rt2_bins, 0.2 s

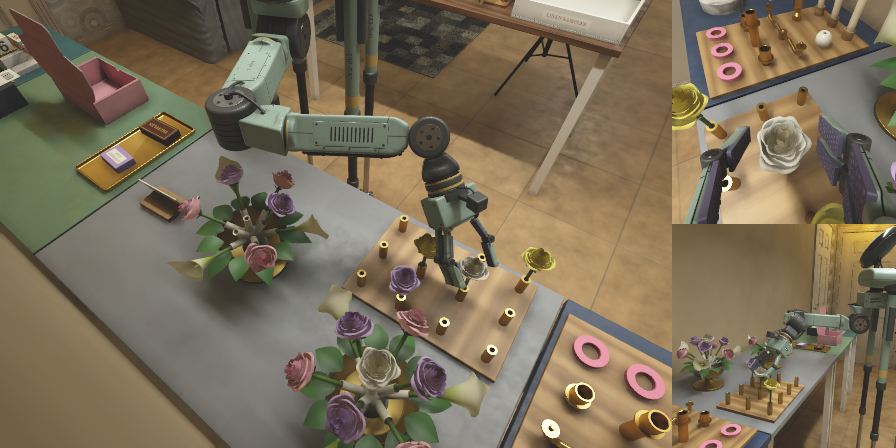R 688 540 122, 50 52 -69, 72 -69 0, 72. Base. Camera 1110 440 737, -58 -21 -79, -31 95 -3

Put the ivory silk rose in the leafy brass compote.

0 128 128 128 128 129 128 163 128 128 128
